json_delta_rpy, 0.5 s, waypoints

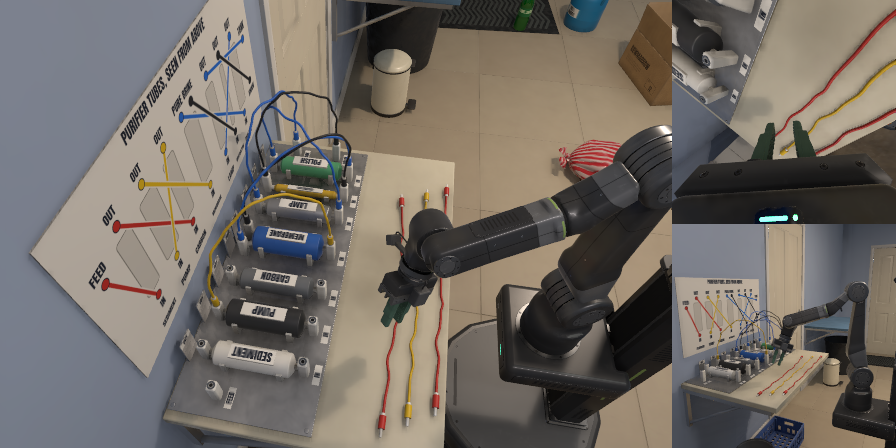R 476 156 102, 21 37 -91, -72 -57 -40, 25. Base. Camera 517 608 999, 11 -60 -79, -99 -17 0

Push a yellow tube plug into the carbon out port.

{"arm": {"position": {"x": -40.7, "y": 104.1, "z": -9.6}, "rotation": {"roll": 14.2, "pitch": 24.0, "yaw": -16.2}}}
